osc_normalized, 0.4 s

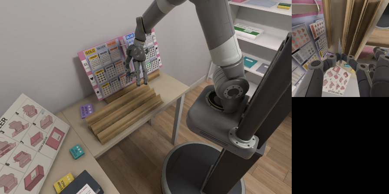R 571 49 985, 15 35 -92, -98 18 -9, 0, tips 0 -11 176, 30 105 171, 0 9 178, -30 106 170. Base. Camera 8 639 1558, 44 -58 -68, -81 -59 -3

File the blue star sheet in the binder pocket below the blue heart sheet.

[0.093, -0.570, 0.045, -0.009, -0.017, 0.005, 1.00, 0.000, 0.000, 0.000, 0.000, 0.000, 0.000, 0.000, 0.000, 0.000, 0.000, 0.000, 0.000, 0.000, 0.000, 0.000]
